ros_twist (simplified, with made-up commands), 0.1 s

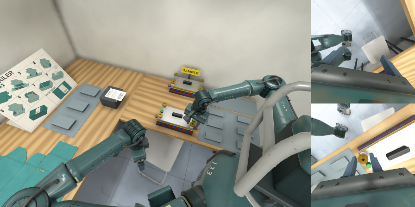R 389 -108 944, -1 0 -100, 86 52 0, 38. L 320 220 998, 0 0 -100, 100 -10 0, 110. Base. Camera 66 263 1654, 58 -26 -77, -39 -92 2

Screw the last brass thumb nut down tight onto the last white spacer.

right_twist: {linear: {x: 0.000, y: 0.000, z: 0.000}, angular: {x: 0.00, y: 0.00, z: 2.05}}
right_gripper: {position: 0.038}
left_twist: {linear: {x: 0.000, y: 0.000, z: 0.000}, angular: {x: 0.00, y: 0.00, z: 0.00}}
left_gripper: {position: 0.110}
cmd_vel: {linear: {x: 0.000, y: 0.000}, angular: {z: 0.00}}
